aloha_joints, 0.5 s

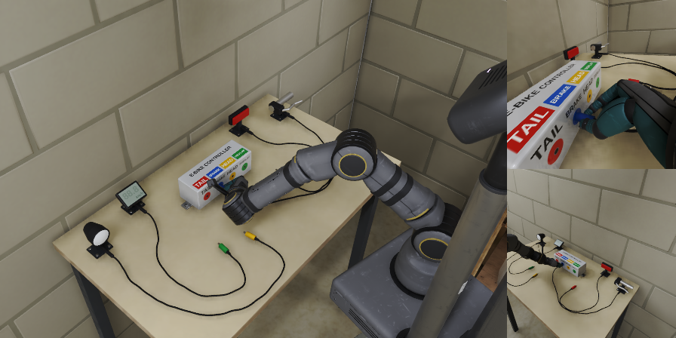R joints -30 47 14 90 95 -63 10, 567 227 39, 73 17 -66, 23 -97 0, 1, tips 12 31 103, 13 50 106, 5 38 52. Torso joints 525. Base. Camera -270 753 1067, 58 -43 -69, -59 -81 1
[-0.529, 0.814, 0.245, 1.579, 1.651, -1.094, 0.177, 0.01, 0.012, 0.031, 0.103, 0.013, 0.050, 0.106, 0.005, 0.038, 0.052, 0.525, 0.000, 0.000, 0.000]

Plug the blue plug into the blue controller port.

[-0.526, 0.782, 0.243, 1.637, 1.633, -1.081, 0.212, 0.00, 0.015, 0.044, 0.099, 0.017, 0.031, 0.098, 0.005, 0.038, 0.053, 0.525, 0.000, 0.000, 0.000]
